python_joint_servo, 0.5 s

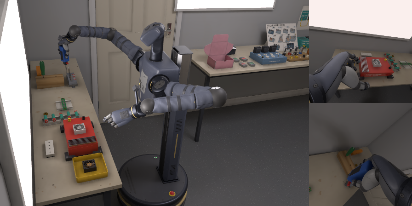R joints 120 62 -101 97 65 -100 78, 554 -438 281, 0 -6 -100, 60 -80 5, 35, tips 21 17 124, 21 67 126, 4 66 126, -13 58 121, -28 60 109. L joints 58 126 -60 139 130 -26 30, 360 318 237, 18 -69 -70, -97 -26 0, 50, tips 15 -2 124, 15 -91 125, 6 -43 74, -10 -40 66, -21 -39 60. Torso joints 612. Camera 574 1500 1041, -29 -81 -51, -95 30 7
right.servo_j([2.090, 1.084, -1.770, 1.686, 1.129, -1.752, 1.368])
right.gripper.move(0.035)
right.move_thumb(0.021, 0.017, 0.124)
right.move_index(0.021, 0.067, 0.126)
right.move_middle(0.004, 0.066, 0.126)
right.move_ring(-0.013, 0.058, 0.121)
right.move_little(-0.028, 0.060, 0.109)
left.servo_j([1.016, 2.202, -1.041, 2.419, 2.272, -0.446, 0.516])
left.gripper.move(0.050)
left.move_thumb(0.015, -0.002, 0.124)
left.move_index(0.015, -0.091, 0.125)
left.move_middle(0.006, -0.043, 0.074)
left.move_ring(-0.010, -0.040, 0.066)
left.move_little(-0.021, -0.039, 0.060)
torso.move(0.612)

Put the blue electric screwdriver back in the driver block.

right.servo_j([2.041, 1.044, -1.794, 1.308, 1.034, -1.749, 1.337])
right.gripper.move(0.020)
right.move_thumb(0.021, 0.058, 0.109)
right.move_index(0.020, 0.041, 0.116)
right.move_middle(0.004, 0.052, 0.120)
right.move_ring(-0.012, 0.055, 0.120)
left.servo_j([1.016, 2.198, -1.043, 2.415, 2.274, -0.448, 0.514])
